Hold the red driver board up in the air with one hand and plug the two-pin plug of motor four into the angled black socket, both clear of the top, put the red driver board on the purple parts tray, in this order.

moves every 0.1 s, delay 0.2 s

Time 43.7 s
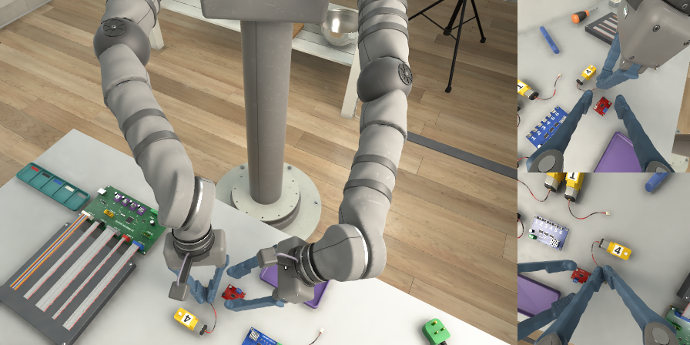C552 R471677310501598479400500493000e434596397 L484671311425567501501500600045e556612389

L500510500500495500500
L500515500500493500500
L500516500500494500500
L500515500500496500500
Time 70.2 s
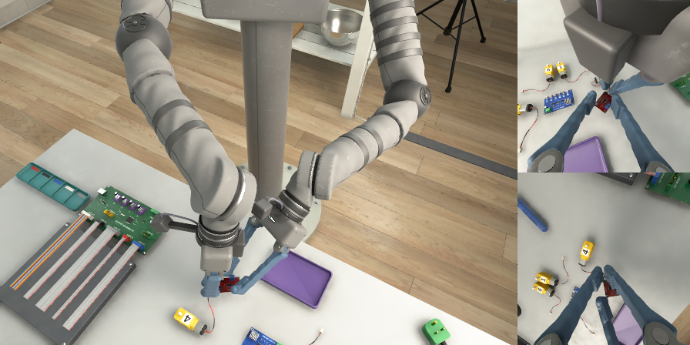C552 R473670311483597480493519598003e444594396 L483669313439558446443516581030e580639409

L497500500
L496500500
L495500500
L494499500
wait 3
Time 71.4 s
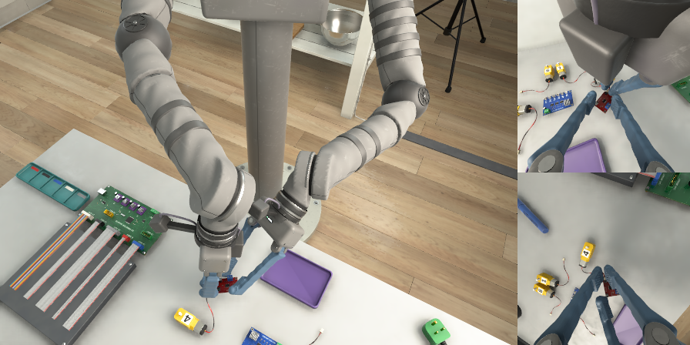C552 R472670311483596480493519598003e444594396 L482669313440558445443516580030e579639409

L503499501
L502500501
hold
hold
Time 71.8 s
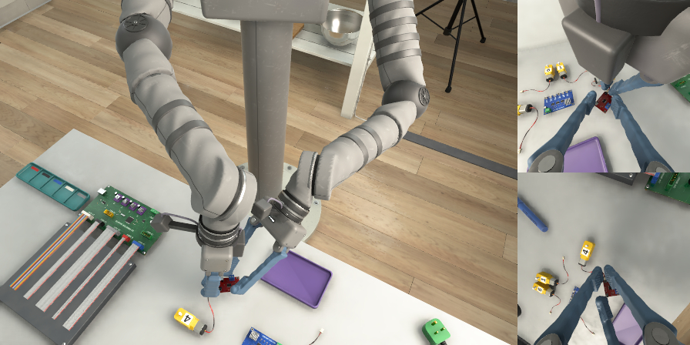C552 R473670311483597480493519598003e444594396 L483669314439558446443516581030e579640409

hold
R500500500500500500503
hold
hold
R499500500500499499500
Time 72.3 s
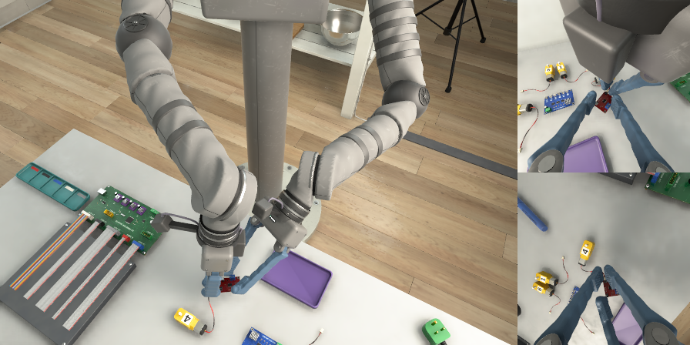C552 R474670311483597480493519598008e444594396 L483669314439558446443516581030e579640410

R498500499500498497500
R497501499500497496500
R497502499500497496500
hold
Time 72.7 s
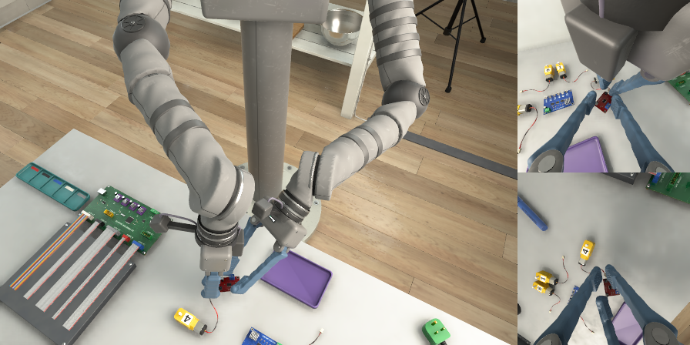C552 R473670311486597480491519598008e442595396 L483669314439558446444516581030e579640410

hold
hold
L503500500
R499500500500500500518 L506500500
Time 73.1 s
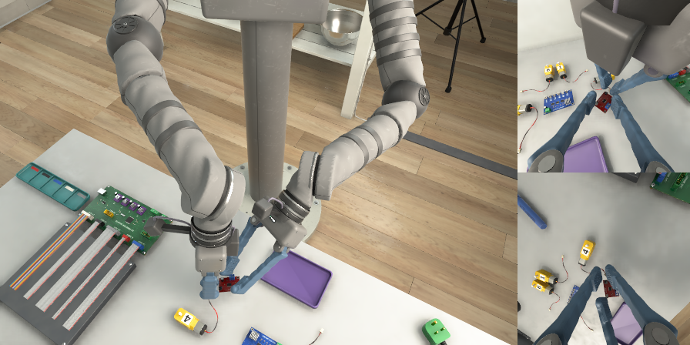C552 R473671311489597480490519598008e440595396 L483669314439558446444516581030e579640410

L508500501
L508500501
R500500500 L506500501
L504500500
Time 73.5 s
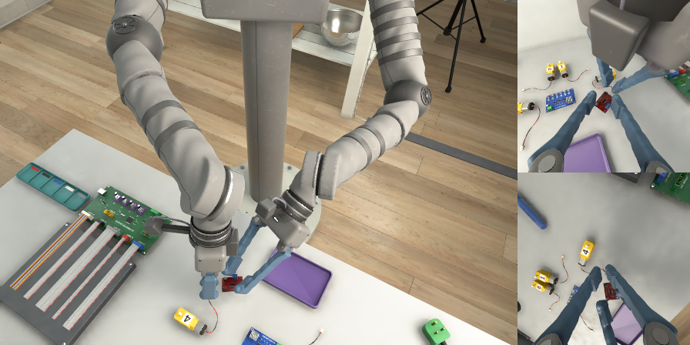C552 R473671311489597480490519598026e440595396 L485669314439558446444516581030e581640410

hold
hold
hold
R500501500501497500496 L501501502
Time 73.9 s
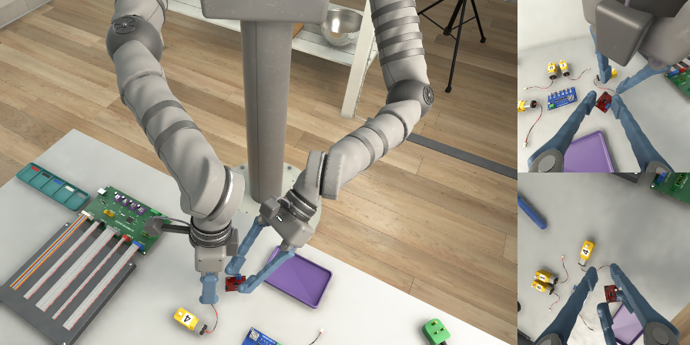C552 R473671311489597480490519598026e440595396 L486669314439558446444516581030e582640410

R500502500502494501500 L503501505
R499504501503487502500 L507503509
R499506501504481504500 L510504513
R498507501505476505500 L512505516
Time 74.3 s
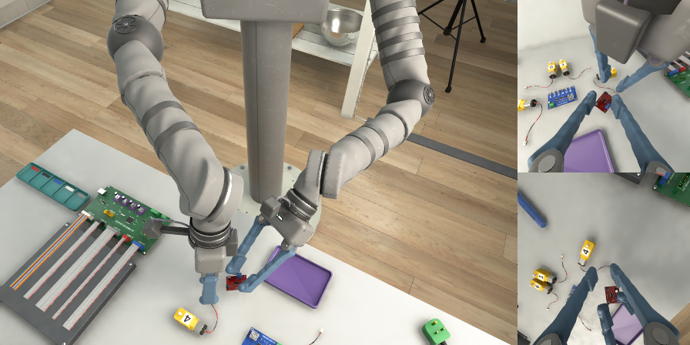C552 R472671311489598481484517597024e441595396 L487669315439558446444516581030e583641411

R499508501506473505500 L512505516
R499509501506472505500 L510504513
R498509501506471505500 L508503509
R498509501506472504500 L504501505
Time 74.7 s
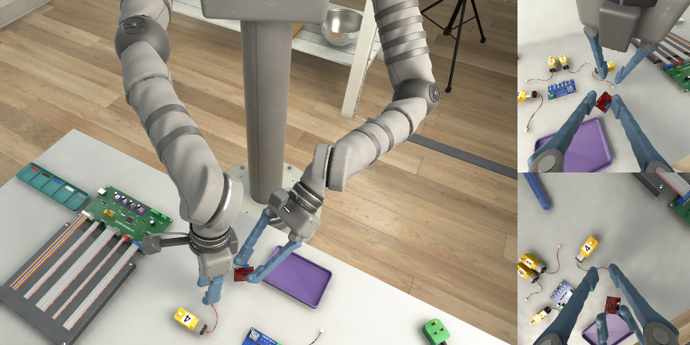C552 R472674311489598484455510589022e445596396 L491671321439558446443516581030e588642415

R498507500505475504500
R499506500504481503500
R499504500503486502500
hold
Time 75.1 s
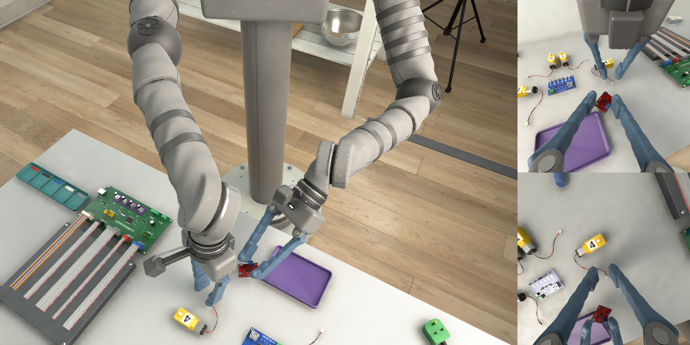C552 R471677311489598486430502572022e450596397 L492671322439558446444516581030e590643416

hold
hold
hold
R500502500498500502485
R499503501496500504500
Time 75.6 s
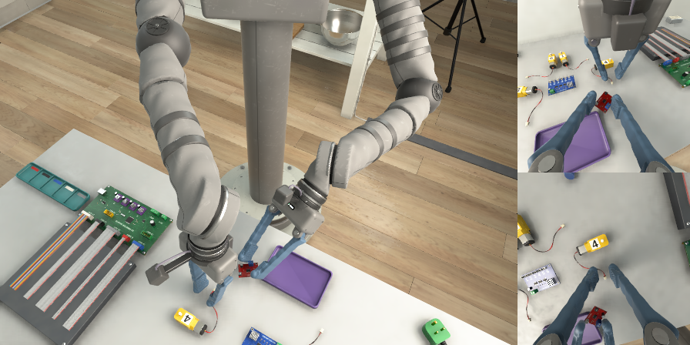C552 R471677311489599487426500567022e453596397 L492671322439558446444516581030e590643416

R498504502495500505500
R498504502495500505500
hold
R500502501
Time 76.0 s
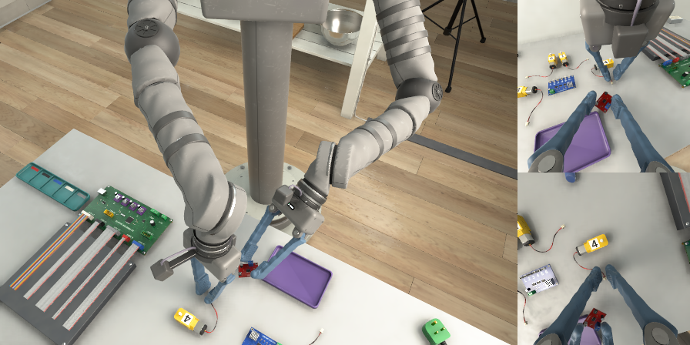C552 R471678312484597482426500567004e446597397 L492671322439558446444516581030e590643416

hold
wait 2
R500501500
R500502500
hold
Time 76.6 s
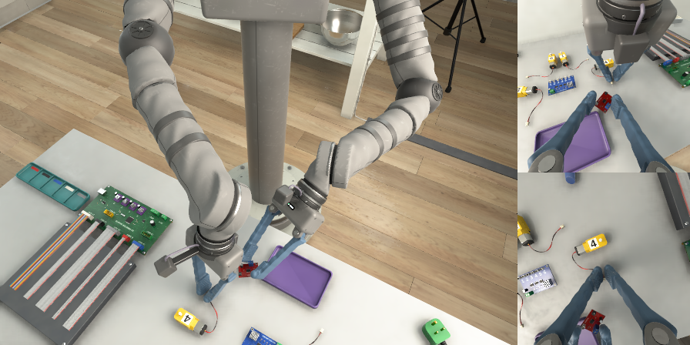C552 R471679312483597481426500567004e445597397 L492671322439558446444516581030e590643416

R501502499
R501502499
R501503499
R501503499
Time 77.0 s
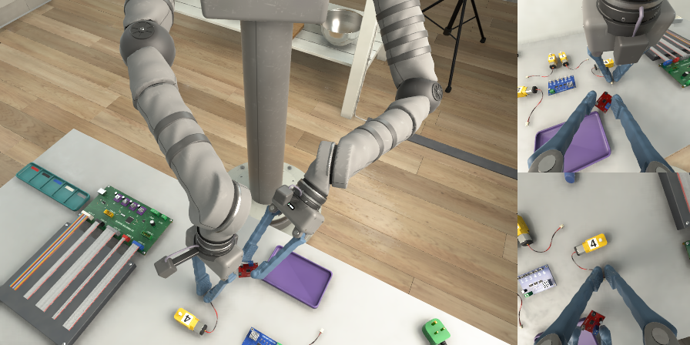C552 R471679312483597481426500567004e445598397 L492671322439558446444516581030e590643416

hold
R502502499
R501502499
R501503499
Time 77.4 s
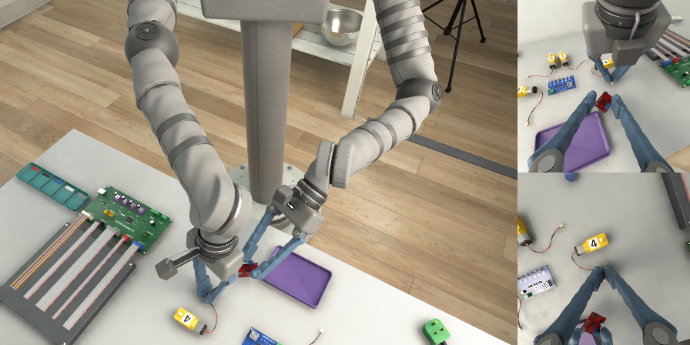C552 R471680312483597481426500567004e447598397 L492671322439558446444516581030e590643416

hold
hold
hold
hold
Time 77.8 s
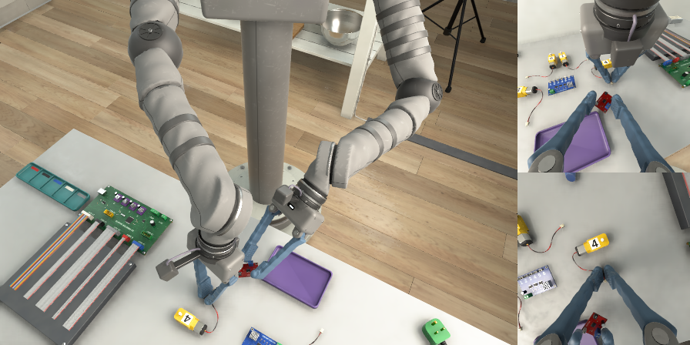C552 R471681311483597481426500567004e449599397 L492671322439558446444516581030e590643416

hold
R500502500
hold
hold
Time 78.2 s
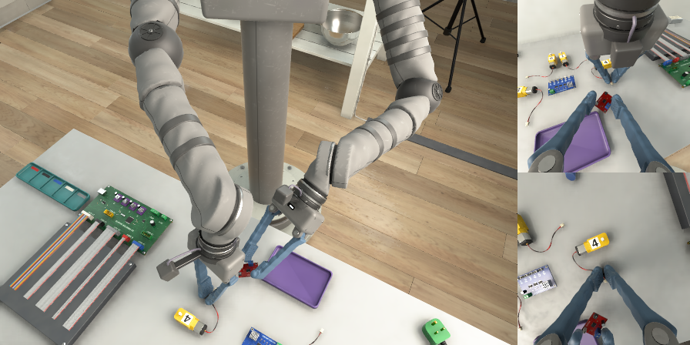C552 R471681311483597481426500567003e449599397 L492671322439558446444516581030e590643416

hold
hold
hold
hold
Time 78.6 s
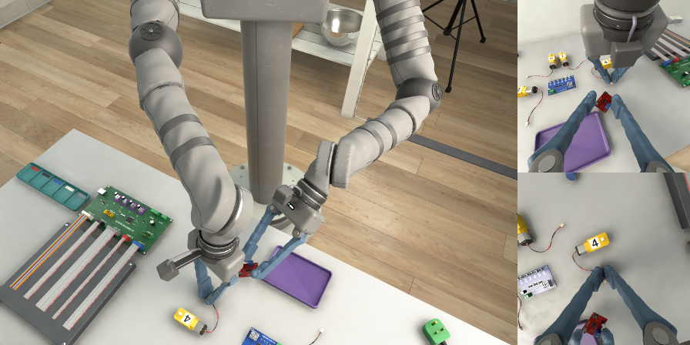C552 R471681311483597481426500567004e449599397 L492671322439558446444516581030e590643416

hold
R500500500
R500498500
R499496501
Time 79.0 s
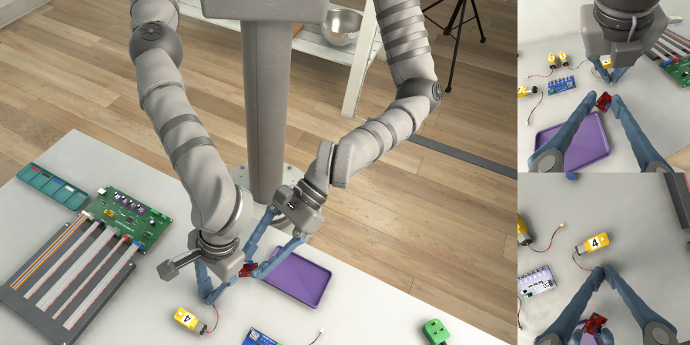C552 R471681311483597481426500567003e449599397 L492671322439558446444516581030e590643416

R499494501
R498495502
R499497503
hold
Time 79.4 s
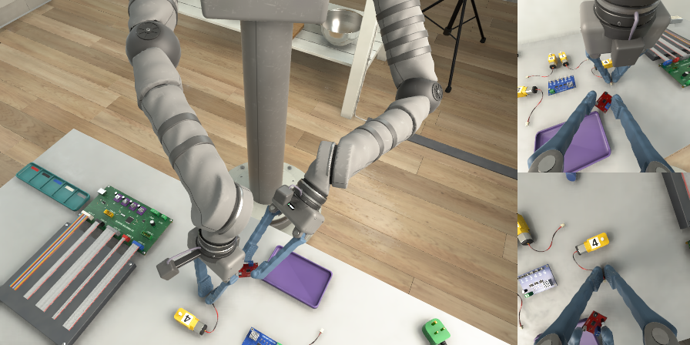C552 R471680312483597481426500567004e447598397 L492671322439558446444516581030e590643416

hold
hold
hold
R501499499500500500513
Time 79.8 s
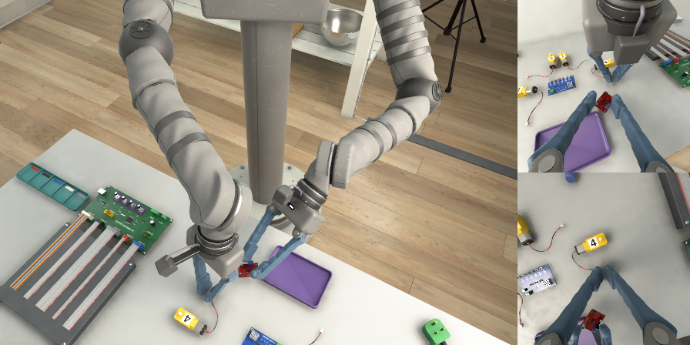C552 R471679312483597481426500567004e445597397 L492671322439558446444516581030e590643416

R503499498
hold
R502499499
hold
hold
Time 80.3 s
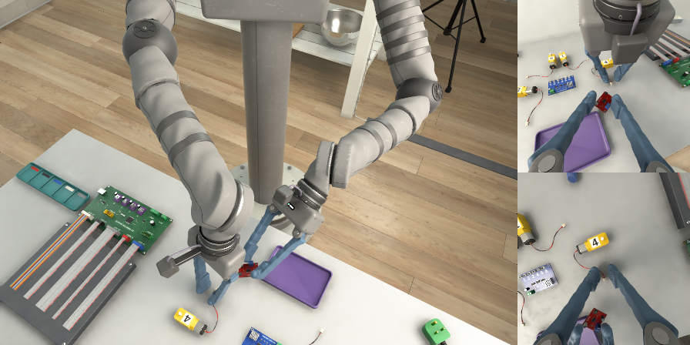C552 R472679312483597481426500567017e446597397 L492671322439558446444516581030e590643416

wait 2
R500500501499496500500
R501500501499493500490
R501500501500493500500
hold
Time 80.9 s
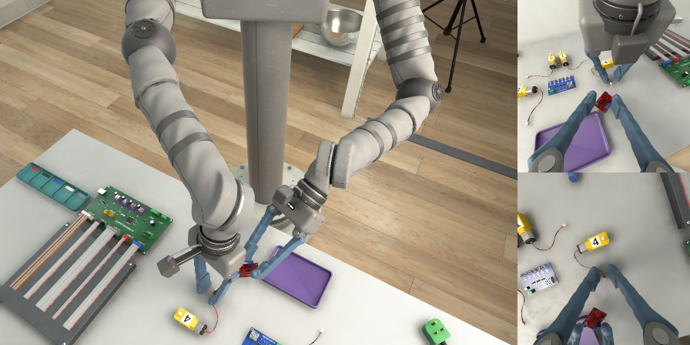C552 R472679312483597480423500564017e444597397 L492671322439558446444516581030e590643416

hold
hold
hold
hold
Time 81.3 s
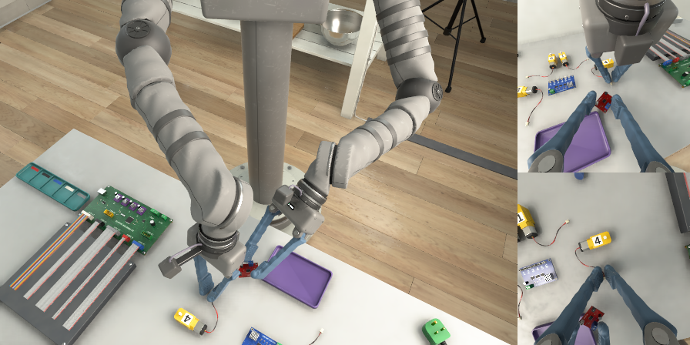C552 R472679312484597480421500562004e443597397 L492671322439558446444516581030e590643416

hold
R500501500
R500503500
hold
R500503500
R500502499
R500503499
R501503499
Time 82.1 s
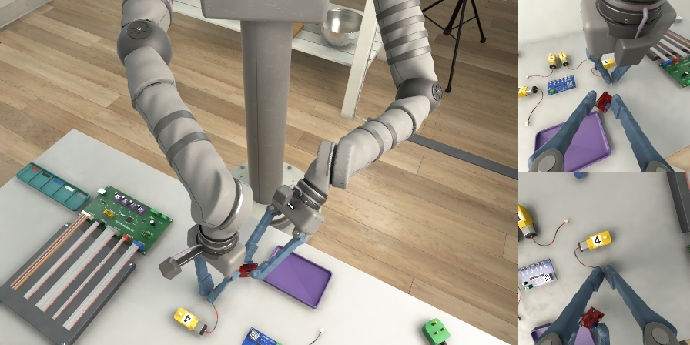C552 R472679312484597480421500562004e444598397 L492671322439558446444516581030e590643416

hold
R501502500
R501503500
hold
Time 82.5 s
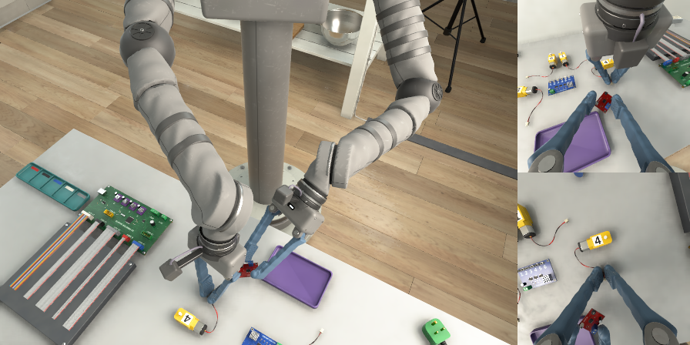C552 R472680312484597480421500561004e445598397 L492671322439558446444516581030e590643416

R501504500
hold
R500503500500500500497
L500500500500500500479
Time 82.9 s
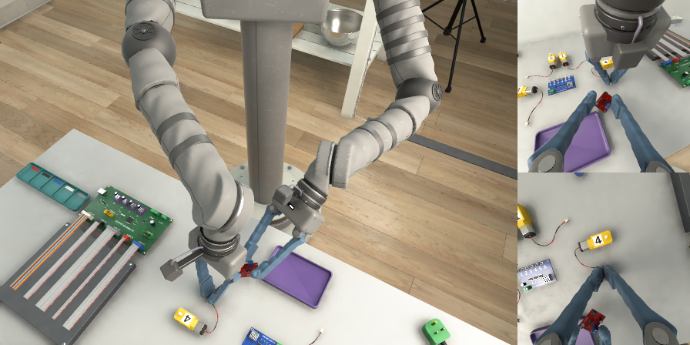C552 R472681312484597480421500562003e446598397 L492671322439558446444516581023e590643416

hold
hold
R500501500
hold
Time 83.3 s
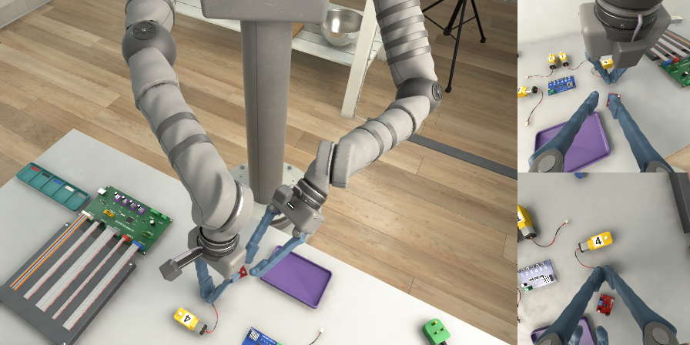C552 R472680311484597480421500562000e446598397 L492671322439558446444516581021e590643416

hold
hold
hold
R501495502500502500500 L505497500502504500540
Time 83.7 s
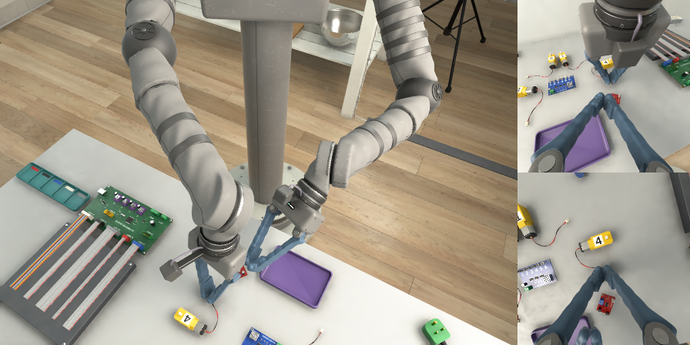C552 R472680311484597480421500562000e446598397 L492671322439558446444516581000e590643416

R503488505501505499536 L511494501503510499540
R507480510503512497500 L523487501507520499540
R512477516505520495500 L530483503509528498540
R515482521506527493500 L535481503511533498531
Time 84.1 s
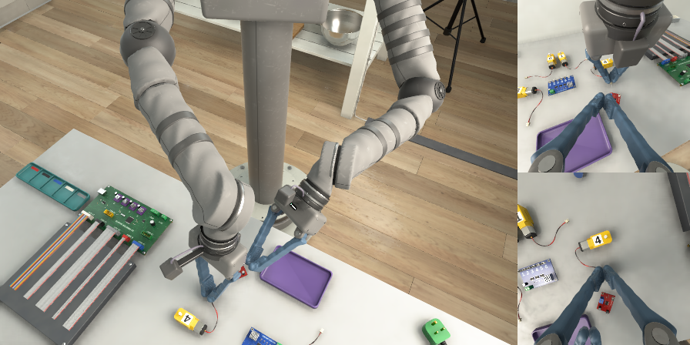C552 R473678312484597481423500564000e444596397 L494670322436559451449515585002e594638414

R517490523506530492500 L533482505511535497500
R513498519505526493500 L525487504510529498500
R509502513504519495500 L517492504507522498500
R505503507503511497500 L508498503504513499500
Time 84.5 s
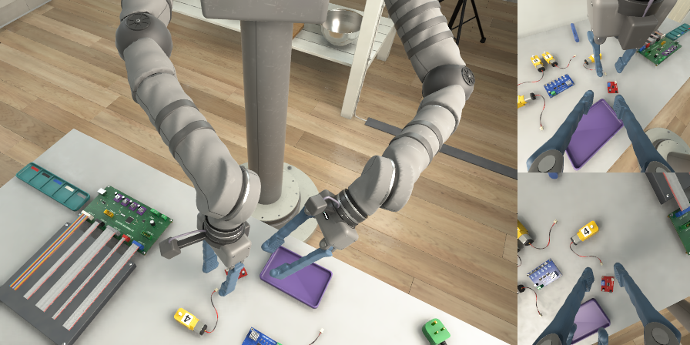C552 R477673318487599490442501582042e444594396 L504665323427565479478506597042e598626406

L503499501502506499500
L501500500
hold
hold
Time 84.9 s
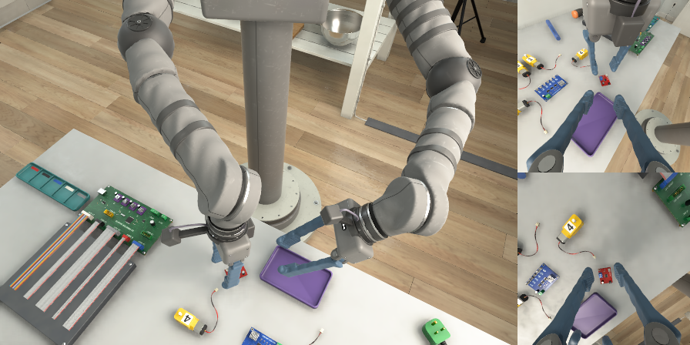C552 R480673322490599496458500591042e446594396 L508664324425567498498500600042e594619400

R500505500
R500510500500499500500
R500516500
R500518500
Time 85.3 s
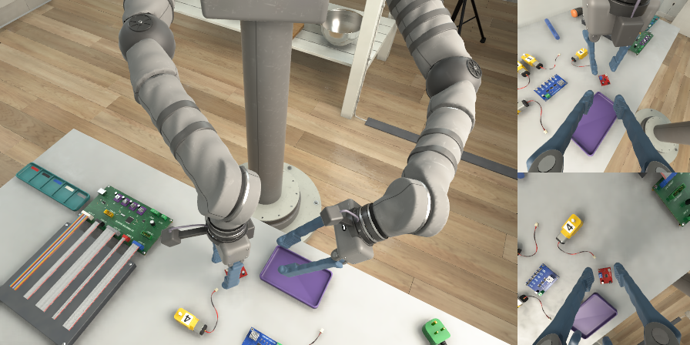C552 R479675322490599496458500591042e446595396 L508663324426567498498500600042e594618399

R500516500
R501511500
R500506500
hold
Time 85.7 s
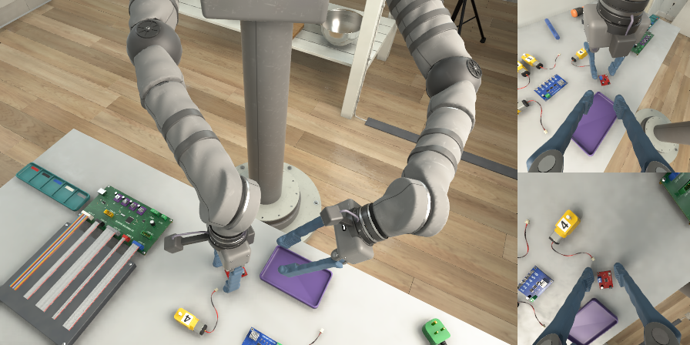C552 R479680322490599496457500590042e449598397 L508663324426567498498500600042e594618399

hold
R500500500500500500460
R500500500500500500460
R500500500500500500460
hold
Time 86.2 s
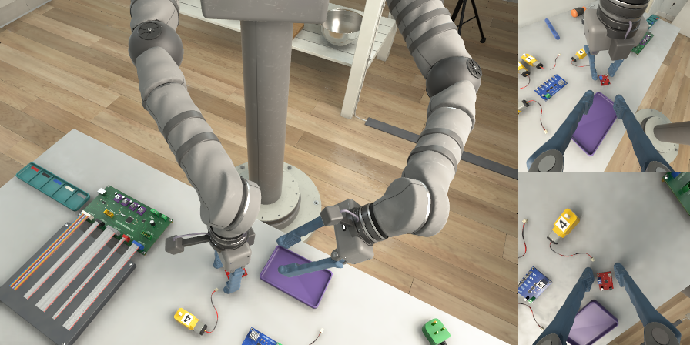C552 R479680322490599496457500590042e449598397 L508663324426567498498500600042e594618399

R500500500500500500473
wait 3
R500498500500499500500
R500496499500497500500
R500493499500489500500
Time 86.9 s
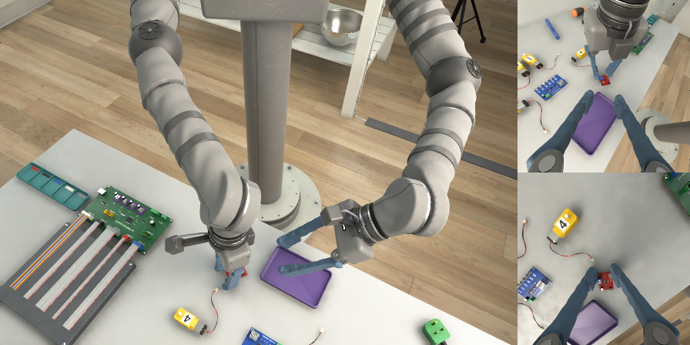C552 R479680322490599496457500590027e449598397 L508663324426567498498500600042e594618399

R501491498500479500500
R503491498500469500500
R505492498500461500500
R506494498500457500500
